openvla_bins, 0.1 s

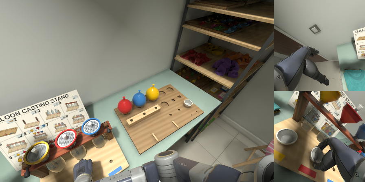R -246 400 573, -2 67 74, -54 -63 56, 53, tips 15 13 125, 24 81 126, 6 80 125, -10 43 56, -22 42 51. L -692 246 180, 0 71 70, 87 34 -35, 96, tips 15 12 123, 21 -106 124, 4 -106 125, -13 -107 122, -28 -104 102. Base. Camera 1548, 0 -71 -70

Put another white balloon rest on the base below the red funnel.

128 129 129 128 128 128 102 128 128 128 128 128 128 128 128 128 128 128 128 128 128 128 128 128 128 128 128 128 255 128 128 128 128 128 128 128 128 128 128 128 128 128 128 128 128 128 128
